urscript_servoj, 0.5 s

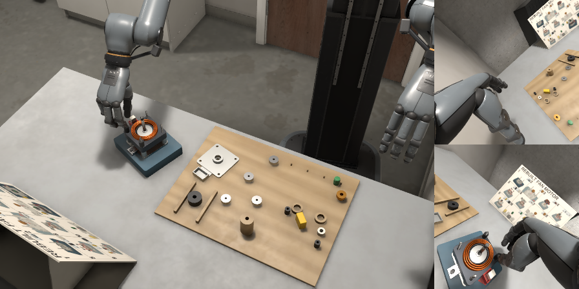R joints -30 69 7 102 63 -33 12, 434 -573 130, 3 4 -100, 99 -14 3, 17, tips 17 30 124, 25 63 124, 6 63 125, -13 40 66. L joints 24 8 -24 123 10 -103 17, 522 61 316, 0 0 -100, -93 36 0, 96, tips 17 13 122, 29 -106 123, 6 -107 125, -18 -107 121. Torso joints 775. Base. Camera 1204 -129 1038, -62 -16 -77, -22 98 -3
servoj([-0.5205, 1.2118, 0.1182, 1.7737, 1.1061, -0.5832, 0.2069]) # right
rq_move(210) # right
set_thumb([0.017, 0.030, 0.124]) # right
set_index([0.025, 0.063, 0.124]) # right
set_middle([0.006, 0.063, 0.125]) # right
set_ring([-0.013, 0.040, 0.066]) # right
servoj([0.4108, 0.1318, -0.4254, 2.1518, 0.1772, -1.7991, 0.3009]) # left
rq_move(0) # left
set_thumb([0.017, 0.013, 0.122]) # left
set_index([0.029, -0.106, 0.123]) # left
set_middle([0.006, -0.107, 0.125]) # left
set_ring([-0.018, -0.107, 0.121]) # left
set_torso([0.775])
set_base([0.000, 0.000, 0.0000])

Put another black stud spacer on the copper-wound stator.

servoj([-0.4682, 1.2341, 0.0839, 1.9357, 0.9990, -0.6722, 0.3258]) # right
rq_move(203) # right
set_thumb([0.017, 0.028, 0.124]) # right
set_index([0.025, 0.065, 0.124]) # right
set_middle([0.006, 0.065, 0.125]) # right
set_base([0.000, 0.000, -0.0002])
